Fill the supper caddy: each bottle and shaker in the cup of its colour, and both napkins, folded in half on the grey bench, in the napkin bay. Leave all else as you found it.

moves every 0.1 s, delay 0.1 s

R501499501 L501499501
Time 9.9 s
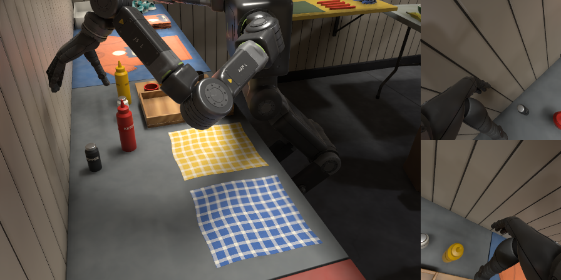C534 R411605569500600500401500488096t515488623i521606624m504606625r487607622l472604602e452581646 L420594453500600500599500512096t515512623i521394624m504394625r487393622l472396602e498594428

R501496501
R501492501
R501488501
R501487501
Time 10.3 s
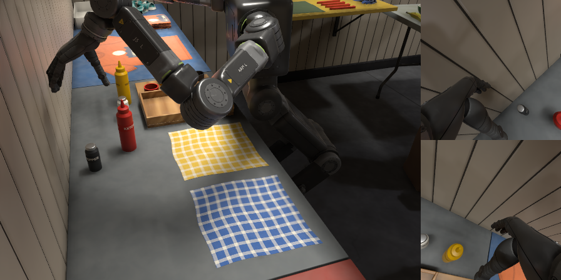C534 R411603569500600500401500488096t515488623i521606624m504606625r487607622l472604602e452580646 L420594453500600500599500512096t515512623i521394624m504394625r487393622l472396602e498594428

R501489501
hold
hold
hold
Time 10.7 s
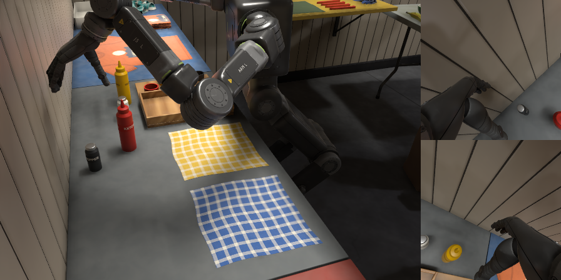C534 R411600569500600500401500488096t515488623i521606624m504606625r487607622l472604602e452579646 L420594453500600500599500512096t515512623i521394624m504394625r487393622l472396602e498594428

hold
hold
R502499502
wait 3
R501500501 L501499501
R500506501e499502502 L500505501e495512503
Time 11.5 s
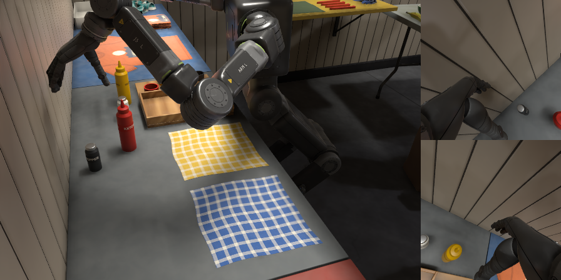C534 R412600570500600500401500488096t515488623i521606624m504606625r487607622l472604602e452579646 L420594453500600500599500512096t515512623i521394624m504394625r487393622l472396602e498594428

R500514501e498507503 L500514501e491525505
R500520501e497513503 L500521502e488533506
R500516501e497512502 L500516501e490528505
R502507501e498506502 L502507501e492519504
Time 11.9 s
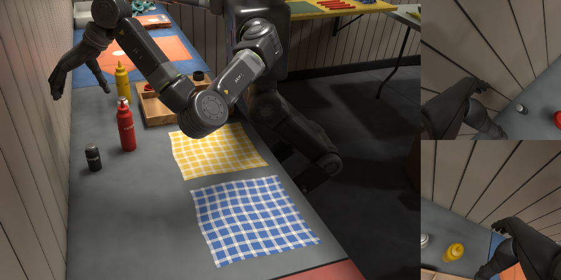C534 R411606570500600500401500488096t515488623i521606624m504606625r487607622l472604602e451581647 L420600453500600500599500512096t515512623i521394624m504394625r487393622l472396602e496602430

Re500500501 Le495508503
L503496501
hold
hold
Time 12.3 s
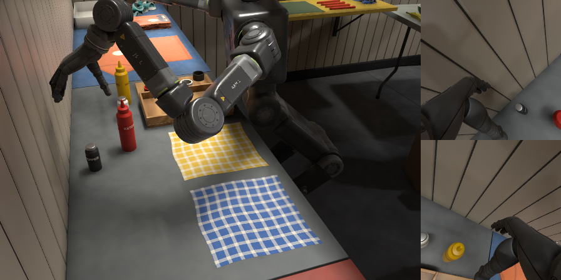C534 R412607570500600500401500488096t515488623i521606624m504606625r487607622l472604602e451582647 L420600453500600500599500512096t515512623i521394624m504394625r487393622l472396602e494607431

hold
B498499499
R501499501 B490496497
B476492493
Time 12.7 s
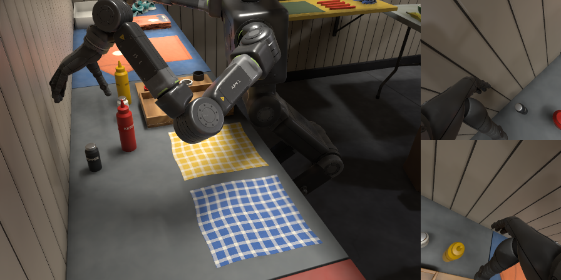C534 R412607570500600500401501488096t515488623i521606624m504606625r487607622l472604602e451583647 L420601453500600500599500512096t515512623i521394624m504394625r487393622l472396602e494607431

B462487489
B451483485
B445481483
B446481483
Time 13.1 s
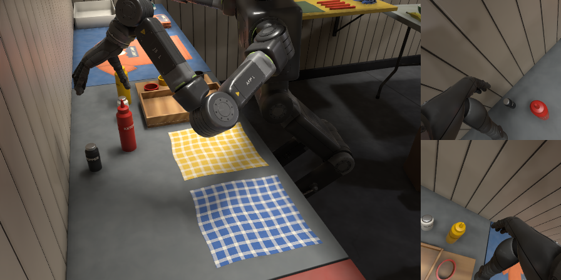C534 R432607585500600500400500492096t515488623i521606624m504606625r487607622l472604602e474582661 L436600468500600500600500508096t515512623i521394624m504394625r487393622l472396602e508607442

B450482485
B461486488
B474491492
hold
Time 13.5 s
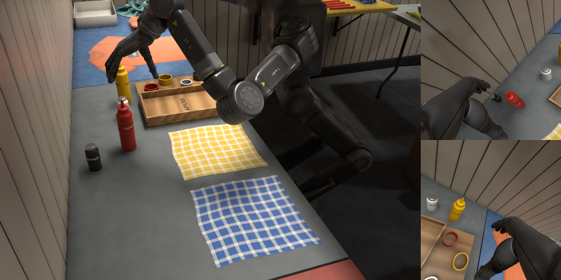C534 R449607596500600500400500496096t515488623i521606624m504606625r487607622l472604602e492583669 L449600480500600500600500504096t515512623i521394624m504394625r487393622l472396602e518607450

hold
hold
hold
hold
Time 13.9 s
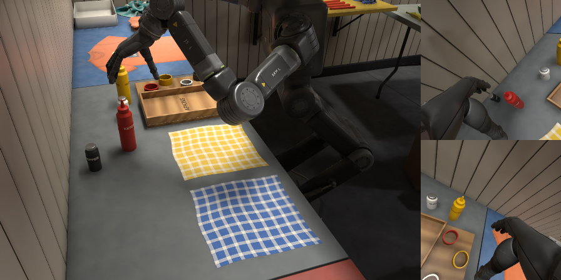C534 R448608596501600500400501496096t515488623i521606624m504606625r487607622l472604602e494583670 L448601479501600500600499504096t515512623i521394624m504394625r487393622l472396602e520607452

hold
hold
hold
hold
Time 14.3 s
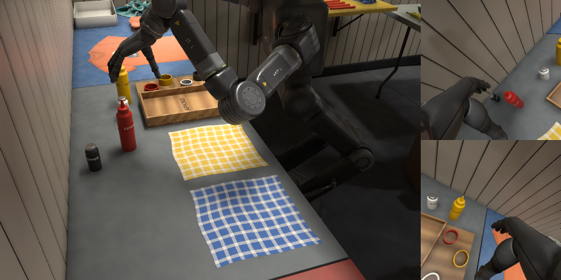C534 R450607597500600500400500496096t515488623i521606624m504606625r487607622l472604602e495583671 L449600480500600500600500504096t515512623i521394624m504394625r487393622l472396602e520607451

hold
hold
R504499509t500502501i500498501m500497500r500497500l500498501 L496504497500498500500t500498501i500502501m500503500r500503500l500502501e503498497
R506499519500501500500t500508501i500492501m500492500r500492500l500494503 L489511493500494500500t500492501i500508501m500508500r500509500l500506503e505497495
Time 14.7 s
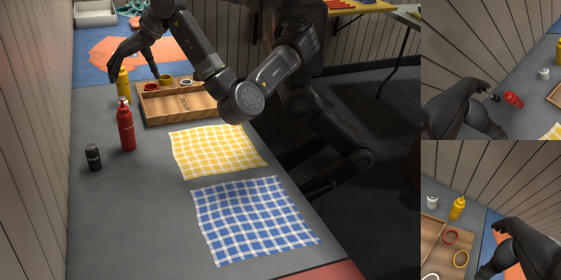C534 R449607596500600500400500496096t515488623i521606624m504606625r487607622l472604602e495583671 L449601480500600500600500504096t515512623i521394624m504394625r487393622l472396602e520607452

R509499533500503500500t500511501i500489501m500488500r500488500l500492504 L479522487500490500500t500489501i500511501m500512500r500512500l500508504e503501498
R512499544500504500500t500512500i500487500m500488500r500488500 L472528483500487501500t500488500i500513500m500512500r500512500
R514499551500504500500t500512500i500489500m500488500r500488500l501495502 L467534480500485500500t500488500i500511500m500512500r500512500l501505502
R515499555500504500500t500513500i500489500m500488500r500488500l501493503 L465536479499484500500t500487500i500511500m500512500r500512500l501507503
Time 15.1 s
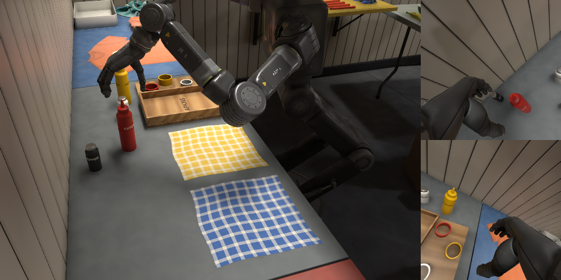C534 R453607612500600500400500500072t515503624i521590625m504591625r488591622l472596607e504584683 L438612473500600501598499521072t515497624i521410625m504409625r488409622l472404607e520608452

R516498555500504500500t500505500i500498500m500499500r500494500l500491503 L464537478499484501500t500495500i500502500m500501500r500506500l500509503
R516499555500504500500t500515500i500493500m500497500r500495500l500490502 L464537478499484501500t500485500i500507500m500503500r500505500l500510502
R516499554500504500500t500503500i500497500m500496500l500494500 L465536478500484501500t500497500i500503500m500504500l500506500
R515499555500504500500t500509500i500495500m500496500 L467533479500485501500t500491500i500505500m500504500
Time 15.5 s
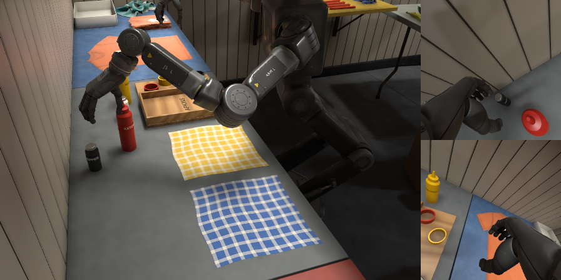C534 R458607631500600500400500505055t515515624i521583626m504586625r488583622l473585610e517585694 L425625465501600500592499539055t515485624i521417626m504414625r488417622l473415610e517611456

R515498554500504500500t500496500i500499500 L474526484499488501500t500504500i500501500
R515498555500504500500m500499500 L482518489499491501500m500501500
R515498552500504500500i500501500 L491509494i500499500
R515499548500504500500
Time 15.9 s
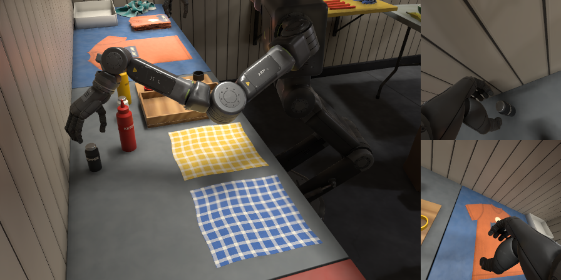C534 R464607653500600500401500511053t515513624i521581626m504582625r488582622l472584609e536587704 L416635459500600500585500552053t515487624i521419626m504418625r488418622l472416609e511613462

R512499538m500499500
R508499527500502500500
R504499514
hold
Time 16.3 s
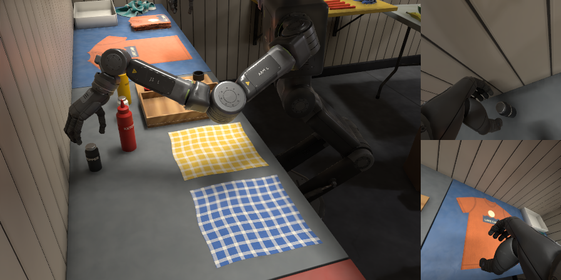C534 R468607667500600499401500514054t515512624i521581626m504581625r488582622l472584609e551586708 L415635459500600500585500553055t515488624i521419626m504418625r488418622l472416609e510613463

hold
hold
hold
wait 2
R501499499 L502497500
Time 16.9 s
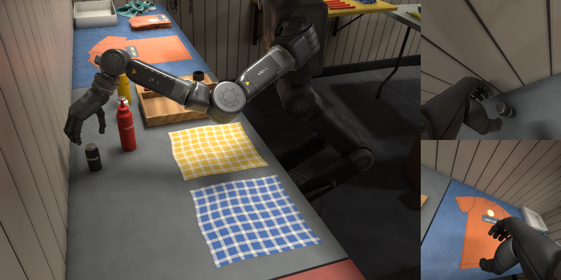C534 R468607667500600500401500514054t515512624i521581626m504581625r488582622l472584609e552586708 L415635459500600500585500553055t515488624i521419626m504418625r488418622l472416609e510613463

R501498498
hold
L501499499
hold
hold
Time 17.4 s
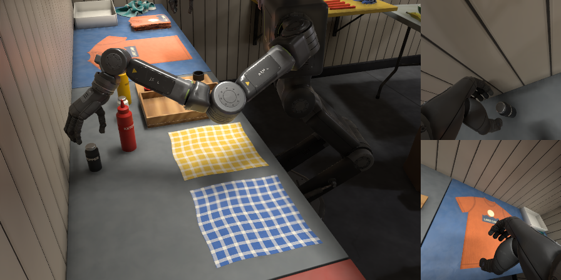C534 R468607667500600500401500514054t515512624i521581626m504581625r488582622l472584609e551586708 L415635459500600500585500553055t515488624i521419626m504418625r488418622l472416609e511613463

L501507500
L501517499
L500529499
L499533499
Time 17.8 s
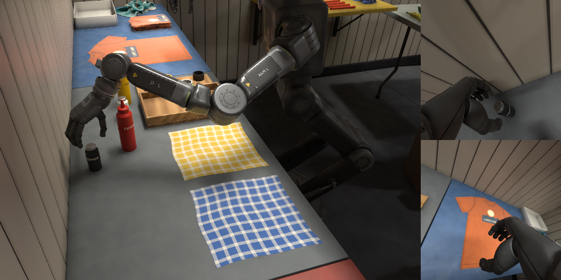C534 R468607667500600499401500514054t515512624i521581626m504581625r488582622l472584609e551586708 L415639458500600500585500552055t515488624i521419626m504418625r488418622l472416609e511614463

L499532500
L500524500
R502499500 L501513499
hold
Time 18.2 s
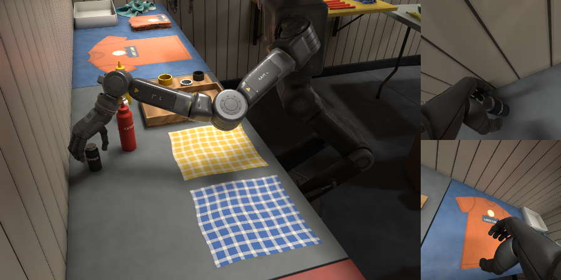C534 R468607667500600500401500514054t515512624i521581626m504581625r488582622l472584609e551586708 L415651458500600500585500553055t515488624i521419626m504418625r488418622l472416609e513619464

hold
R501499500
L501499500
Lt500495500i500505500m500505500r500505500l500506500
hold
Lt500495500i500505500m500505500r500505500l500506500
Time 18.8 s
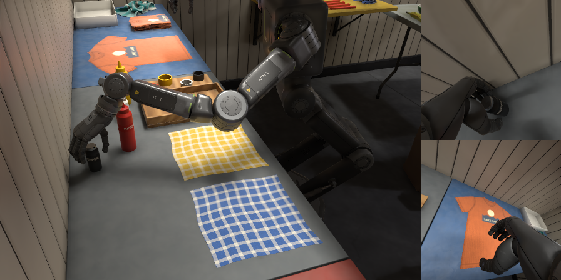C534 R468607667500600500401500514054t515512624i521581626m504581625r488582622l472584609e552586708 L415652458500600500585500553053t515487624i521420626m504419625r488419622l472417609e513620464

Lt500496500i500505500m500505500r500505500l500506500
Lt500496500i500506500m500505500r500505500l500506500
Lt500496500i500506500m500505500r500505500l500506500
Lt500496500i500506500m500505500r500505500l500506500
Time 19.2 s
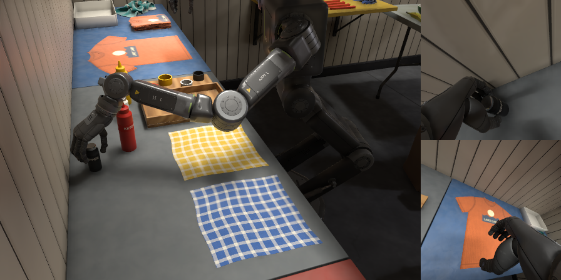C534 R468607667500600500401500514054t515512624i521581626m504581625r488582622l472584609e552586708 L415652458500600500585500553040t515481625i521427626m504426625r488426622l472426609e513620464

Lt500496500i500506500m500505500r500505500l500505500
Lt499500500i500501500m500505500r500505500l500505500
Lm500505500r500505500l500505500
Lt500493499i500505499m500501500r500506500
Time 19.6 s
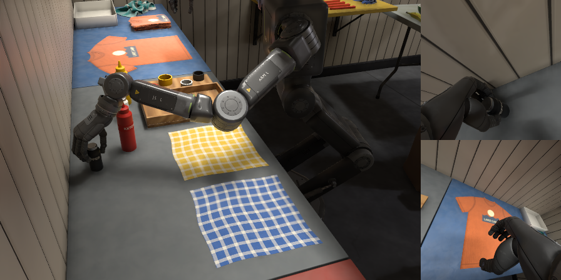C534 R468607667500600500401500514054t515512624i521581626m504581625r488582622l472584609e552586708 L415652458500600500585500553034t515480625i521431626m504432626r488432622l472433609e513620464

Lt502482496i500510497m500502498
Lt502477494i500512497m500504498
Lt502479495i499512497m500505498
L501493500i499513497m500506498
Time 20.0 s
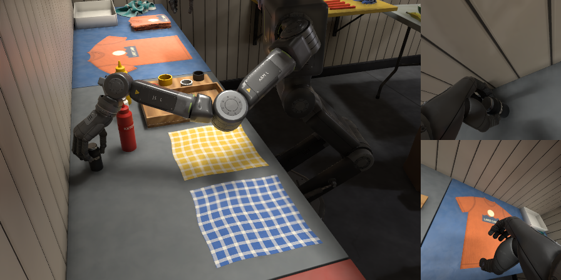C534 R468607667500600500401500514054t515512624i521581626m504581625r488582622l472584609e552586708 L415652458500600500585500553031t515477624i522431626m504432625r488438622l472436609e513620464

L501485500t502480495i499514496
L504472501500501500500i499515496
L512461503500503500500t502479494m501507498
L525460507500508500500t502476493i499516495
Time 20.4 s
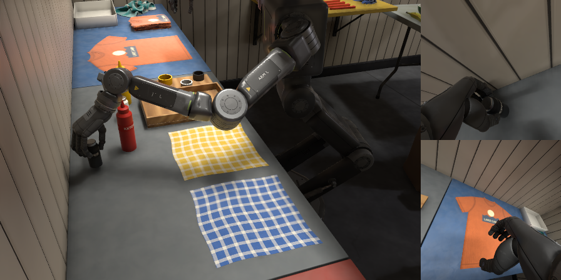C534 R468607667500600500401500514054t515512624i521581626m504581625r488582622l472584609e552586708 L416645459500600500586500552031t515477624i521431626m504432625r488438622l472436609e513617462

L540471511500513500500t503474492i499517495m500508497
L552487514500516500500t503473492i499518495
L557495516500518500500
L557499519501519499500
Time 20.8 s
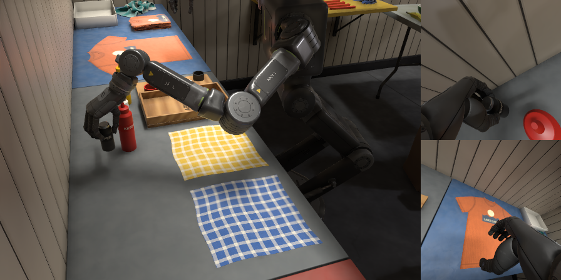C534 R468607667500600499401500514054t515512624i521581626m504581625r488582622l472584609e552586708 L428635462499600499592501539030t515477624i521431626m503432625r488438622l472436609e522618454

L556499524501519499500
L552499531501517499500
L546499537500516499500
L539499544501515499500e518494491
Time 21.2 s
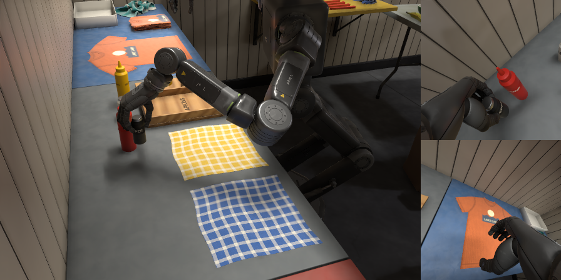C534 R468607667500600499401500514054t515512624i521581626m504581625r488582622l472584609e552586708 L450635472499600499599501516030t515476624i521431626m503432625r488438622l472436609e540617444

L533499548501513499500
L527499553501511499500
L522500556501509499500
L517499558500508499500
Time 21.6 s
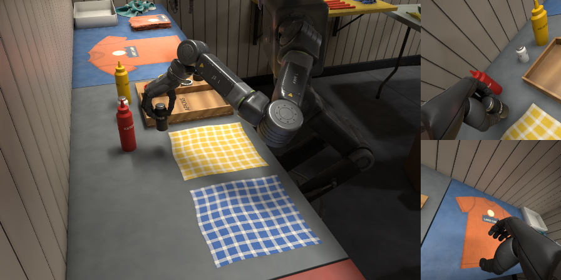C534 R468607667500600500401500514054t515512624i521581626m504581625r488582622l472584609e552586708 L464634490499600500600501498030t515476624i521431626m503432625r488438622l472436609e544617443

L514498557500507500500
L512498557500507500500
L512499557501507500500
L512498558501507500500
